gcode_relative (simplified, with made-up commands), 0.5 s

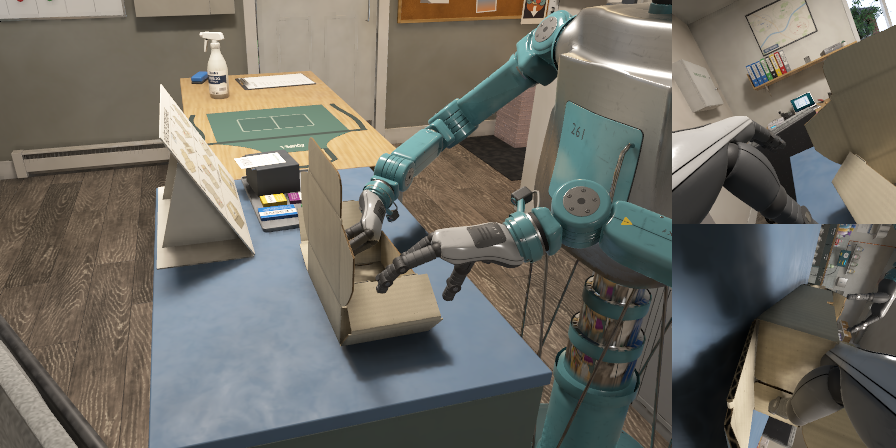R 569 -121 887, 86 2 -51, 0 100 4, 0, tips 14 38 124, 22 50 125, 4 52 125. L 537 207 1012, 46 -31 -83, -89 -13 -44, 96, tips 15 12 123, 21 -101 126, 4 -106 126. Base. Camera 808 801 1430, -23 -86 -45, -97 26 0

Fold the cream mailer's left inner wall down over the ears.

T1 G91 G1 X0.0 Y0.0 Z0.0 A0.0 B0.0 C0.0 S0.4
T2 G91 G1 X3.5 Y0.2 Z-0.7 A-1.4 B-1.0 C2.2 S96.0
